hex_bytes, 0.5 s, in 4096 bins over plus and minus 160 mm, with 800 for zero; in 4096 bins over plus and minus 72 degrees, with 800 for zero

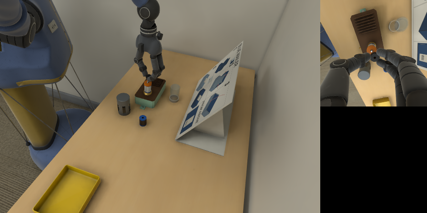R -24 533 749, 1 100 -1, 78 -1 -62, 14, tips 0 -19 176, 15 16 177, -15 19 178. Base. Camera 686, 3 69 72, 100 -5 0

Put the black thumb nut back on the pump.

8137AB854805804793FFF800800800800800800800800800800800800
